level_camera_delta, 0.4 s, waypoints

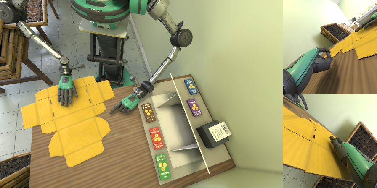R -341 809 322, 10 86 -50, 15 -51 -85, 30, tips 55 104 75, 27 143 97, 4 154 102, -18 145 97, -39 121 88. L -39 755 225, -45 79 -42, 57 62 54, 0, tips 33 -78 94, 29 -109 122, 5 -40 64, -10 -37 59, -22 -37 54. Base. Camera 1606, 11 91 41, 99 -12 0

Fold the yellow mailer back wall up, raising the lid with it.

R505516493492501498499t500500500i500500500m500499501r500499500l500501498 L498500494t500500500i500501500m500501500r500500500l500500500 B500500500
